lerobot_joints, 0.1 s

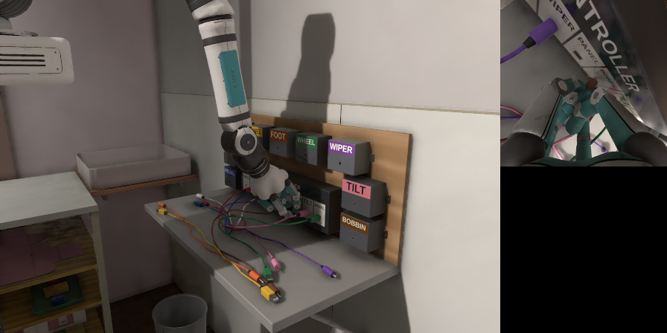R joints 13 73 97 -16 -26 95, 654 -106 68, 59 -1 -81, -2 -100 0, 13, tips 0 -9 145, -20 6 98, 10 15 150, -10 13 146, 9 1 130. Torso joints 970. Base. Camera 85 -833 415, 51 83 -24, 85 -53 -2
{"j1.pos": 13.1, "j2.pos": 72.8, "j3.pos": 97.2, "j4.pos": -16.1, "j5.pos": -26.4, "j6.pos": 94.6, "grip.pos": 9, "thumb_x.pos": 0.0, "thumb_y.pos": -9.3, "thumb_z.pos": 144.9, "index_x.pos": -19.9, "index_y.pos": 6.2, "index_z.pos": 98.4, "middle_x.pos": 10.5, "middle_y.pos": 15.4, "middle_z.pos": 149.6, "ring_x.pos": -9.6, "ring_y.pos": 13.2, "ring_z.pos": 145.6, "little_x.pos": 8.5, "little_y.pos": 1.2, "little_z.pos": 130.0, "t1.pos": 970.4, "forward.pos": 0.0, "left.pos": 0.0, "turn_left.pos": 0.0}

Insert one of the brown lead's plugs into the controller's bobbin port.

{"j1.pos": 13.0, "j2.pos": 72.8, "j3.pos": 97.0, "j4.pos": -16.2, "j5.pos": -26.2, "j6.pos": 94.7, "grip.pos": 0, "thumb_x.pos": 0.0, "thumb_y.pos": 2.8, "thumb_z.pos": 137.6, "index_x.pos": -19.9, "index_y.pos": 6.1, "index_z.pos": 98.7, "middle_x.pos": 11.2, "middle_y.pos": 9.7, "middle_z.pos": 148.0, "ring_x.pos": -5.2, "ring_y.pos": 6.2, "ring_z.pos": 141.4, "little_x.pos": 9.4, "little_y.pos": 4.1, "little_z.pos": 130.0, "t1.pos": 970.4, "forward.pos": 0.0, "left.pos": 0.0, "turn_left.pos": 0.0}
